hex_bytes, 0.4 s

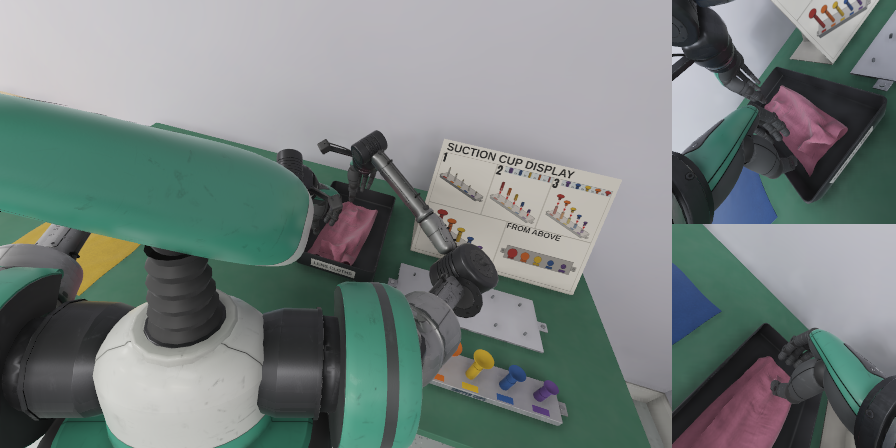R 109 541 742, -1 100 -4, 13 4 99, 35, tips 15 22 124, 21 72 125, 4 71 125, -12 72 121, -28 74 109. L 31 532 585, 0 100 1, -64 1 -77, 34, tips 15 -23 125, 21 -71 126, 4 -71 125, -13 -72 122, -28 -74 109. Base. Camera 619, 8 67 74, 99 -11 0

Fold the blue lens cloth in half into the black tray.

82881967D7AF7DB5FBA308008008008008008008008008008008008008008008007548576C48067FE8DBA61800800800800800800800800800800800800800800800800800800
